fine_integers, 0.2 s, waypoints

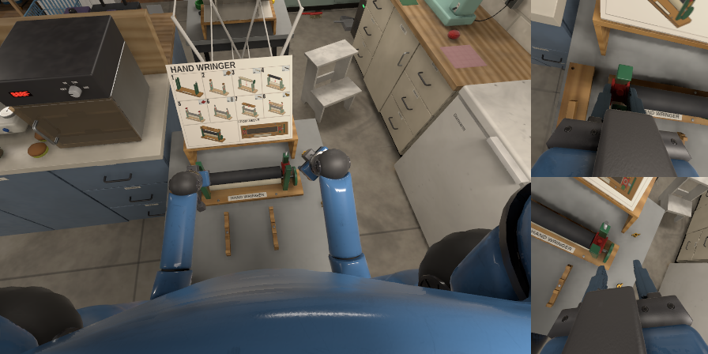R 490 -199 254, 54 2 -84, 54 -77 33, 49. L 537 178 160, 57 0 -82, 0 -100 0, 31. Base. Head -7 62. Camera 94 -8 930, 47 -6 -88, -12 -99 0
48981,-19860,25414,26869,9730,7971,4881,53701,17839,15988,-29933,-33,-9438,3081,0,0,0,-1201,10770

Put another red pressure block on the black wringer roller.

49019,-19851,25395,26869,9731,7970,4881,53726,17836,15961,-29933,-31,-9427,4881,-20,-10,0,-1192,10769
